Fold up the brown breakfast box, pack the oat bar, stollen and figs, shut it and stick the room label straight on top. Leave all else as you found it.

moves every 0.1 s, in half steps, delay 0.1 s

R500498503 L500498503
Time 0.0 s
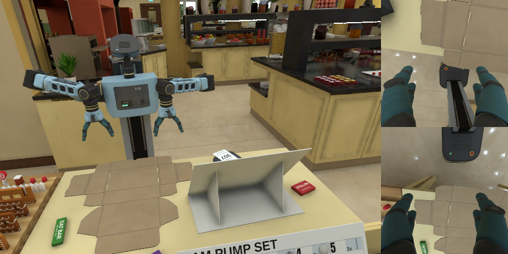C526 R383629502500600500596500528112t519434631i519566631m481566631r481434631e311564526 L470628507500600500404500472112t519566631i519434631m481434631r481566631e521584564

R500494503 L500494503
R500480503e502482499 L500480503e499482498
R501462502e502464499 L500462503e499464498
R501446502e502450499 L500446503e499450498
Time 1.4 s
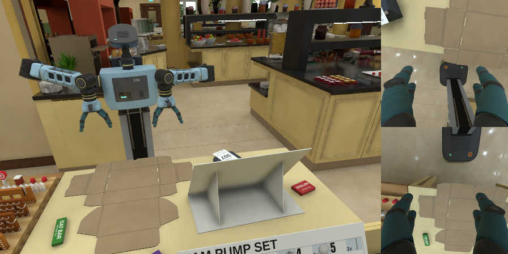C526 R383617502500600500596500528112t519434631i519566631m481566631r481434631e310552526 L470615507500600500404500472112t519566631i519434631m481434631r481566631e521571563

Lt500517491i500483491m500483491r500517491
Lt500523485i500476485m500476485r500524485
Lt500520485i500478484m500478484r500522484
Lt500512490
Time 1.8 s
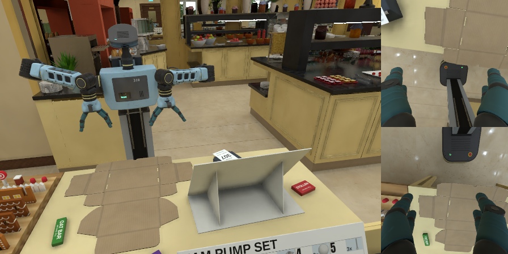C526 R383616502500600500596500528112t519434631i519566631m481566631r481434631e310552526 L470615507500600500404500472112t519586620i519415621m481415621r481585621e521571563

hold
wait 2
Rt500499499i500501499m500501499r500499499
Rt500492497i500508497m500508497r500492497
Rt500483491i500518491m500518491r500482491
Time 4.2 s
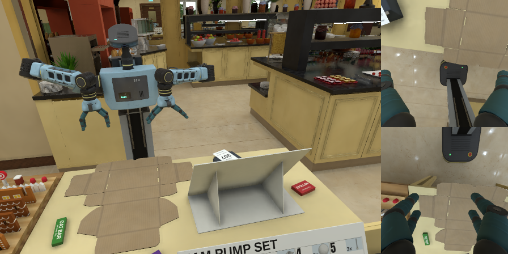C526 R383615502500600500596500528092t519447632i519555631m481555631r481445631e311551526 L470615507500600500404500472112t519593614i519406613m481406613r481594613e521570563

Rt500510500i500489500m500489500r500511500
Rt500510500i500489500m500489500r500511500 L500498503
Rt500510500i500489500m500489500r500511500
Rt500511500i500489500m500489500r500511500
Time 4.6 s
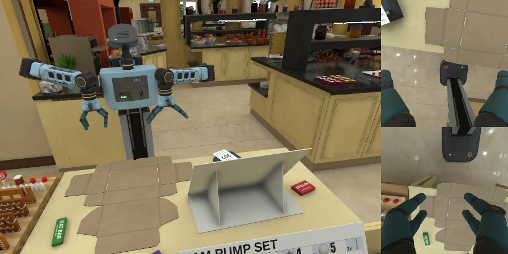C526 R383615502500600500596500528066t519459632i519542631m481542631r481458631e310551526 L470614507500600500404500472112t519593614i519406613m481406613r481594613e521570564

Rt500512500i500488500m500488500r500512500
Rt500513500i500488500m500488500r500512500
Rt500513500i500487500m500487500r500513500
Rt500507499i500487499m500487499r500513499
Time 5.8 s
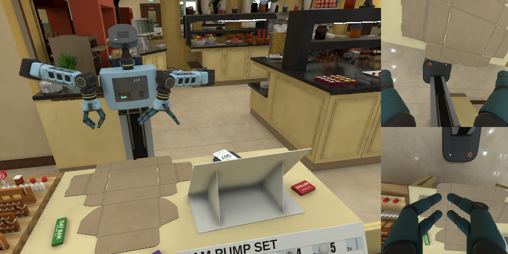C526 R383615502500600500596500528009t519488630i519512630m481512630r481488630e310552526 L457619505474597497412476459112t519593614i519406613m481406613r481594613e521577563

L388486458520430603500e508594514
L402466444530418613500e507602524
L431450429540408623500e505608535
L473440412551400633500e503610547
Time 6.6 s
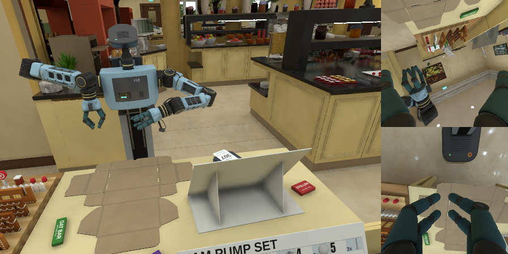C526 R383615503500600500596500528014t519485631i519515631m481515631r481485631e310552526 L435606481413515453542475413112t519593614i519406613m481406613r481594613e522608571

L535630417617412611500e480528489
L542672431602408570500e474522477
L540682453579418508500e469516466
L531676481565438453500e465510456
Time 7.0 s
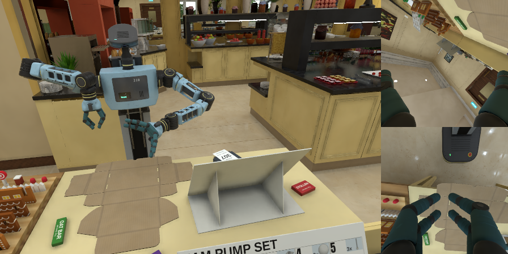C526 R383615502500600500596500528014t519485631i519515631m481515631r481485631e310552526 L441621465442504419566561456112t519593614i519406613m481406613r481594613e519613570

L541660506574452441500e465508456
L581626519595436483500e472510471
L627586531606402541500e484510487
L643554551604374576500e491514501
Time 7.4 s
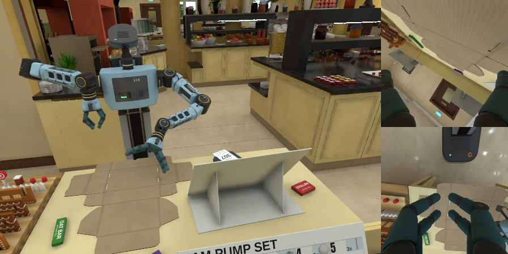C526 R383615502500600500596500528014t519485631i519515631m481515631r481485631e310551526 L450649462479549415585553509112t519593614i519406613m481406613r481594613e514616565

L630536575598368585500e496516508
L600522591591376578500e497516509
L569510598584392568500e497514509
L546498597573410556500e496514508
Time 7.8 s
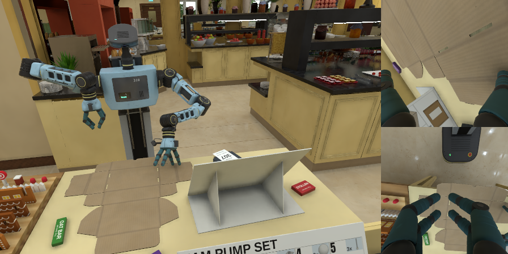C526 R383615502500600500596500528014t519485631i519515631m481515631r481485631e310552526 L473658473498586449522550584112t519593614i519406613m481406613r481594613e514618566

L532490588564430546500e497510507
L520486574553446534500e498508504
L513486554542462525500e497504500
L506490537527476515500e496502498
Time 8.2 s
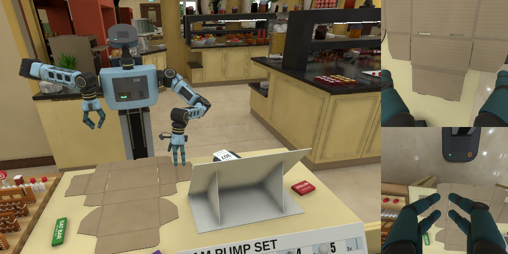C526 R383615502500600500596500528014t519485631i519515631m481515631r481485631e310552526 L479658488486597481470514594112t519593614i519406613m481406613r481594613e514620568

L504492519
hold
hold
L500498503
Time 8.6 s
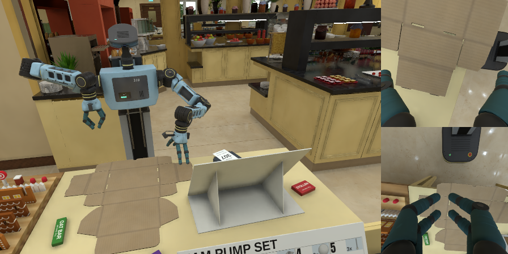C526 R383615502500600500596500528014t519485631i519515631m481515631r481485631e310551526 L480656493481598491460500591112t519593614i519406613m481406613r481594613e513620569

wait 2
R501500502
R508504501500498497500
R522516504503496491500
R542530507507494483500
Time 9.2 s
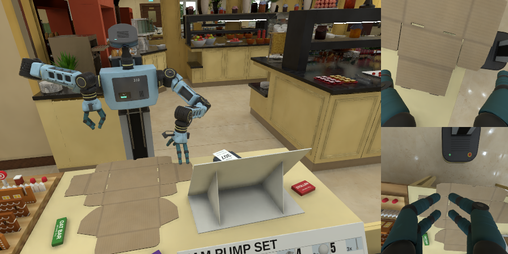C526 R384616502501600501596499528014t519485631i519515631m481515631r481485631e311551526 L480656493481598492460500591112t519593614i519406613m481406613r481594613e513620569

R564544511511490473500e523512474
R586556515515488465500e528516466
R605568522515488455500e535526459
R621574530518490446500e542538451
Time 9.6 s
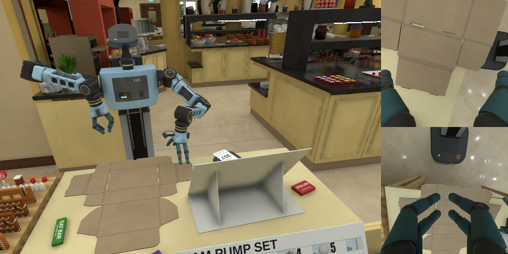C526 R395624504516598508593483533014t519485631i519515631m481515631r481485631e314553522 L480656493481598492460500591112t519593614i519406613m481406613r481594613e513620568

R634578538520492437500e541550447
R644576546520496430500e544564445
R650572551521502425500e549578444
R648566555520510420500e549590449
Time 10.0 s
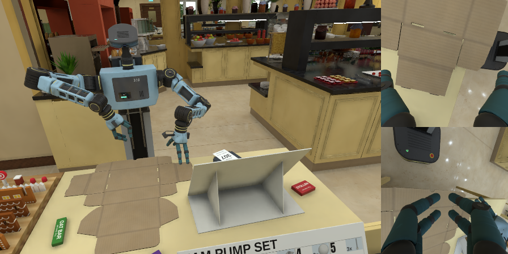C526 R419637511547586520579449533014t519485631i519515631m481515631r481485631e322560513 L480656493481598492460500591112t519593614i519406613m481406613r481594613e513620569

R643558554519520419500
R630552551517532420500
R614546545515544424500e552632473 Le499500498
R591542536514554429500e552644488
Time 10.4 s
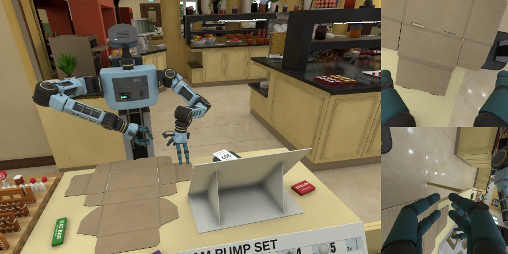C526 R444646519581554521551416518014t519485631i519515631m481515631r481485631e332576504 L480656493481598492460500591112t519593614i519406613m481406613r481594613e513620569

R567542529513564438500e547648501
R539544524509570447500e546648517
R512548521507576458500e542646532
R488552521508580470500e541640545
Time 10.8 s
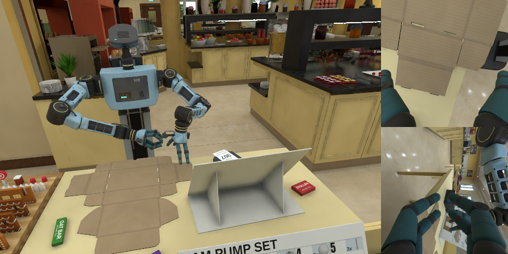C526 R456653523597522491522402498014t519485631i519515631m481515631r481485631e341599503 L480656493481598492460500591112t519593614i519406613m481406613r481594613e513620569

R466556524509580482500e536630555
R449556528509578492500e533618562
R435554533507574500500e530604567
R429548538506568505500e526592569
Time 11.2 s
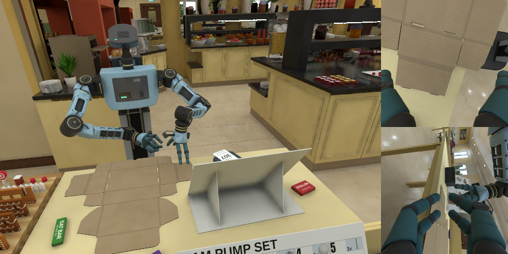C526 R451662526586513450508401487014t519485631i519515631m481515631r481485631e347620511 L480656493481598492460500591112t519593614i519406613m481406613r481594613e513620568

R428542540507560510500e521576568
R433536540506552513500e518562561
R442528536506542513500
R454520532504532512500 L498500501
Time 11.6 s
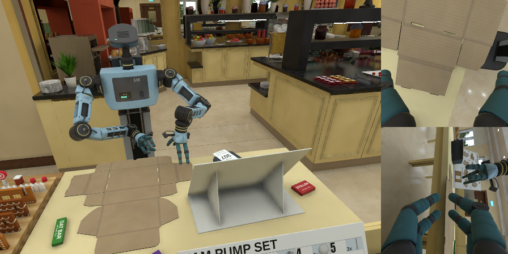C526 R439669531564520426508402481014t519485631i519515631m481515631r481485631e350634522 L480656493481598492460500591112t519593614i519406613m481406613r481594613e513620568

R469512522503522508500
R482506513
hold
hold
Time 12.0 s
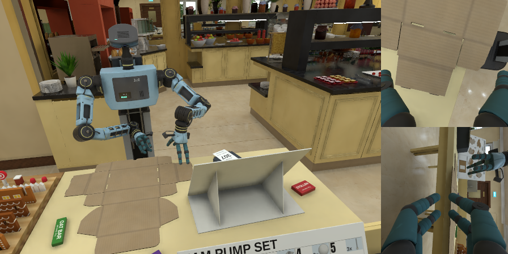C526 R434671534554524419509403478014t519485631i519515631m481515631r481485631e352639528 L480656493481598492460500591112t519593614i519406613m481406613r481594613e513620568

hold
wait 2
B501500497
B506498485
B513494467
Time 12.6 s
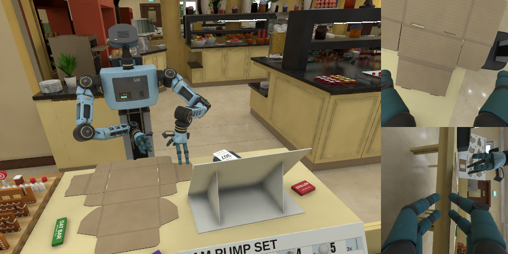C526 R433671534553524418509403478014t519485631i519515631m481515631r481485631e351639528 L479656492481598492460500592112t519593614i519406613m481406613r481594613e513620568

B519491452
B522490443
B522490442
B520491449
